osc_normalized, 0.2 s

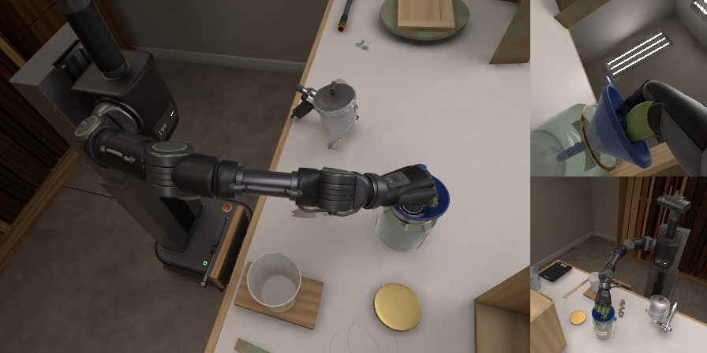R 767 -105 1059, 53 6 -85, 67 59 46, 0, tips 17 44 112, 20 62 112, 7 50 63, -12 47 57, -25 45 52. Camera 635 -498 1678, -25 50 -83, 95 29 -12

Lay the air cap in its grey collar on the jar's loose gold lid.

[-0.021, -0.004, 0.097, 0.000, 0.000, 0.000, 1.00, 0.000, 0.000, 0.000, 0.000, 0.000, 0.000, 0.000, 0.000, 0.000, 0.000, 0.000, 0.000, 0.000, 0.000, 0.000]
